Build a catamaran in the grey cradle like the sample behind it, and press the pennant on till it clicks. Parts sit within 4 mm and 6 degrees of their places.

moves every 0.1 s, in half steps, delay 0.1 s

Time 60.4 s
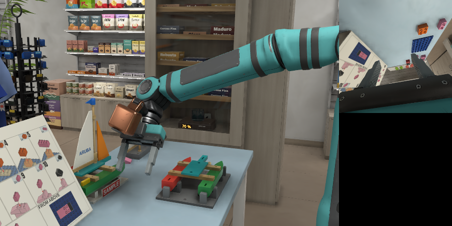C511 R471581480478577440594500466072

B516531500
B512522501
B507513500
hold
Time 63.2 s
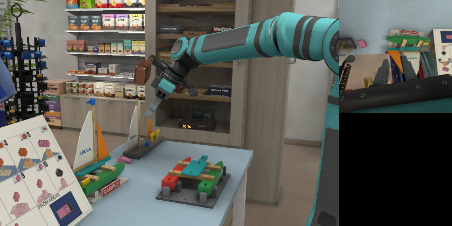C511 R482557558450586510479499402030

R510476628499572492500
R510478626499572494500
R510478626499570494500
R509482625498570494500
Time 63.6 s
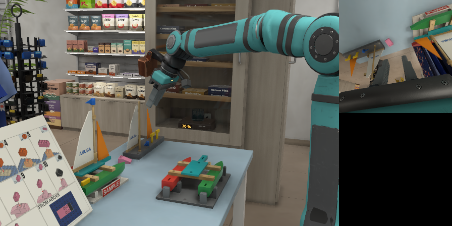C511 R484554578461588526444499417030

R509484625497570494500
R507486624497572495500
R506486623496572495500
R502490622496572495500
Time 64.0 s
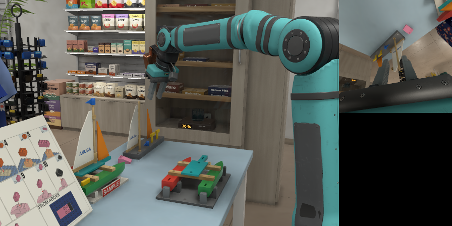C511 R485551603480591537412499453030

R500496621495570496500
R496502622495570496500
R490508620494570497500
R483518623494568498500
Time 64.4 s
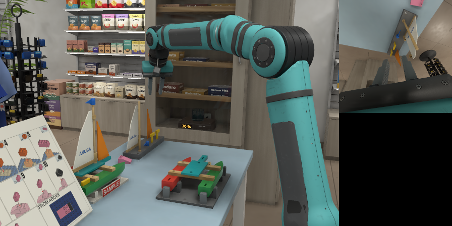C511 R484552625498593538400500494030

R472532627494566500500
R462548628494556501500
R457562623496546501500
R461568607497530499500
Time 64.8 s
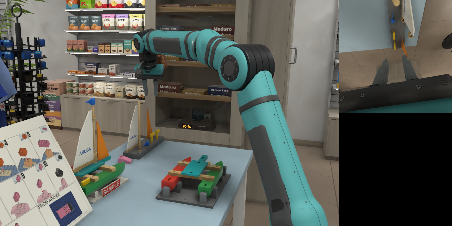C511 R478560645508594533403500525030

R470570587500516500500
R484558558
R497542530
R503522510
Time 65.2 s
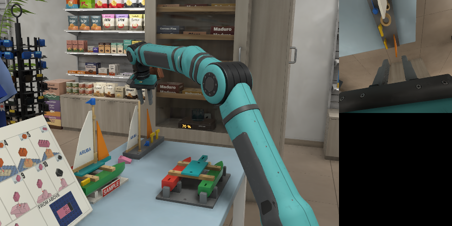C511 R474572658511594532405500532030

hold
hold
hold
hold
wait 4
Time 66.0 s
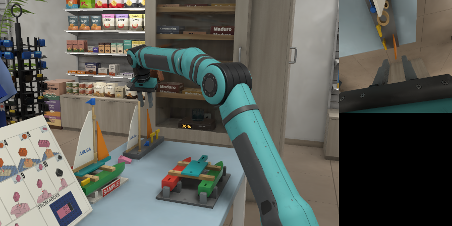C511 R475573658511594532405500532030

R504510503500502500500
R504526509
R507544514500502500500
R508552516500504500500
R507550514
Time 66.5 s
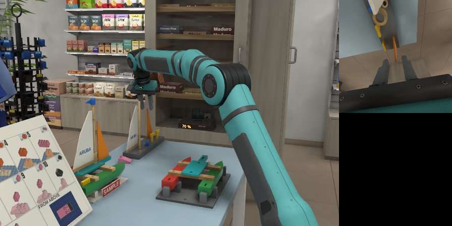C511 R475580660511594532406500533030

R506540513
R505522506
hold
hold
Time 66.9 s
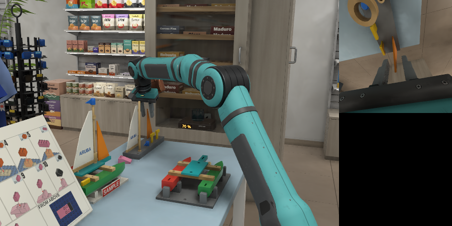C511 R476586662512594532406500534030

hold
R499498498500500500470
hold
hold
